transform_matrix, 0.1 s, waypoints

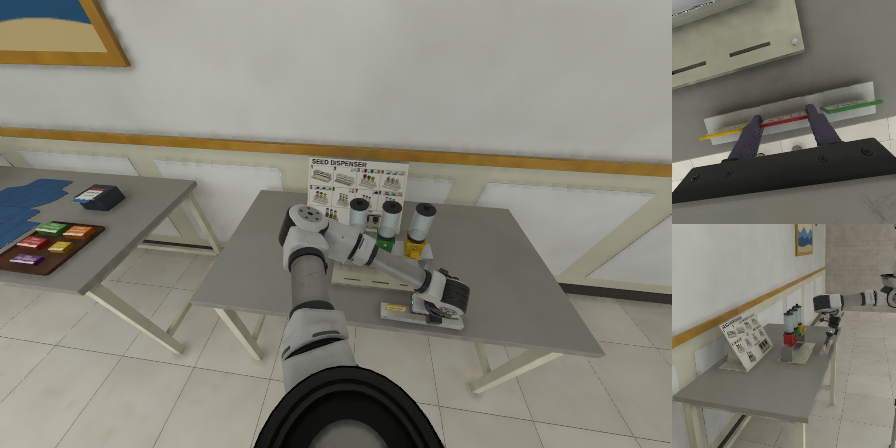R 601 -221 45, 30 -2 -95, -3 -100 1, 59. Base. Head 7 44. Camera 252 10 722, 72 9 -69, 12 -99 0
matrix: 0.953 -0.034 0.302 0.601 -0.031 -0.999 -0.016 -0.221 0.302 0.006 -0.953 0.045; gripper: 0.059
base: 0.000 0.000 0.000
head: 0.120 0.760

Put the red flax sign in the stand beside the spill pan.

matrix: 0.953 -0.034 0.302 0.601 -0.031 -0.999 -0.016 -0.221 0.302 0.006 -0.953 0.062; gripper: 0.051
base: 0.000 -0.001 -0.001
head: 0.131 0.760
